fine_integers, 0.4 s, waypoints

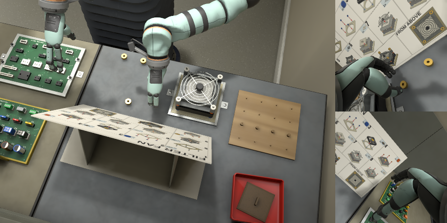R 462 15 244, 0 0 -100, 100 0 0, 81, tips 13 -10 103, 18 89 104, 3 90 105. L 439 237 56, 0 0 -100, -97 -23 0, 31, tips 13 -17 104, 20 -61 105, 6 -61 105. Base. Camera 841 386 933, -38 -10 -92, -25 97 0
46225,1494,24434,-22240,-22184,24,8060,1260,-1033,10330,1784,8897,10428,338,8962,10529,43927,23685,5607,-24662,19462,73,3130,1262,-1730,10434,2010,-6115,10490,550,-6127,10496,0,0,0

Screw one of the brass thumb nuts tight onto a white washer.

46199,1561,24444,-22238,-22186,16,8060,1259,-1032,10331,1784,8896,10429,337,8961,10529,43883,23827,4349,-24910,19149,59,2762,1262,-1893,10448,1985,-5984,10489,550,-5914,10508,-7,-8,-2
